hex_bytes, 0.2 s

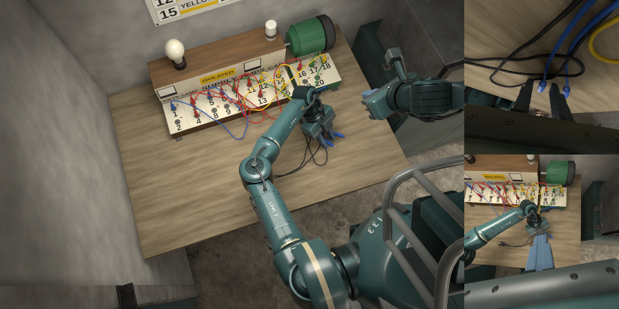R 258 791 416, -23 84 49, 84 -8 54, 0. L 231 1175 453, 43 82 -39, 67 0 75, 28. Base. Camera 2051, -7 94 33, 100 8 0

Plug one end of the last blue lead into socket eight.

800800800800800800FFF80080180080C807806FFE800800800
